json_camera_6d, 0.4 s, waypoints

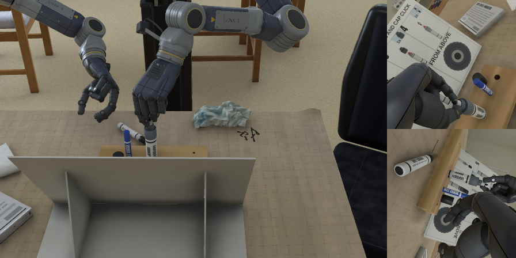R -254 -40 1256, -40 85 -34, 89 27 -36, 36, tips 15 21 124, 24 72 125, 6 73 125, -10 40 65, -21 39 60. L -96 -22 1139, 0 83 55, 59 -45 67, 2, tips 16 -35 124, 16 -59 125, 7 -45 62, -10 -43 55, -22 -42 50. Base. Camera 1691, -1 -80 -60
{"right": {"position": [-0.254, -0.040, 1.256], "rotation": [0.216, 0.448, 0.868, 0.892, 0.271, -0.362], "gripper": 0.036, "thumb": [0.015, 0.021, 0.124], "index": [0.024, 0.072, 0.125], "middle": [0.006, 0.073, 0.125], "ring": [-0.010, 0.040, 0.065], "little": [-0.021, 0.039, 0.060]}, "left": {"position": [-0.096, -0.022, 1.139], "rotation": [-0.807, -0.326, 0.493, 0.591, -0.445, 0.673], "gripper": 0.002, "thumb": [0.016, -0.035, 0.124], "index": [0.016, -0.059, 0.125], "middle": [0.007, -0.045, 0.062], "ring": [-0.010, -0.043, 0.055], "little": [-0.022, -0.042, 0.050]}, "base": [0.000, 0.000, 0.000]}

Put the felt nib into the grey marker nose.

{"right": {"position": [-0.254, -0.040, 1.256], "rotation": [0.223, 0.448, 0.866, 0.890, 0.268, -0.368], "gripper": 0.036, "thumb": [0.015, 0.021, 0.124], "index": [0.024, 0.072, 0.125], "middle": [0.006, 0.073, 0.125], "ring": [-0.010, 0.041, 0.065], "little": [-0.021, 0.039, 0.060]}, "left": {"position": [-0.096, -0.037, 1.127], "rotation": [-0.807, -0.326, 0.492, 0.590, -0.445, 0.673], "gripper": 0.006, "thumb": [0.017, -0.030, 0.124], "index": [0.016, -0.063, 0.125], "middle": [0.007, -0.045, 0.062], "ring": [-0.010, -0.043, 0.056], "little": [-0.022, -0.042, 0.050]}, "base": [0.000, 0.000, 0.000]}
